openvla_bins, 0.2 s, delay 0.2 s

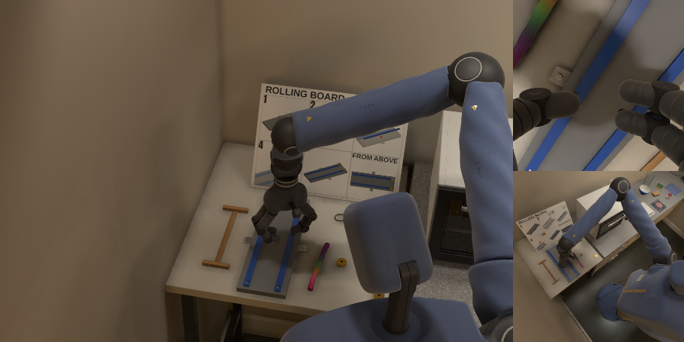R 72 166 2108, 0 77 64, -96 18 -22, 32, tips 0 -28 159, 15 27 160, -15 26 160. Base. Camera 1527, 0 -78 -63

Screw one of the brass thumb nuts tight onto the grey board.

159 143 113 128 87 94 54 128 128 128 128 128 128 128 128 128 128 128 128
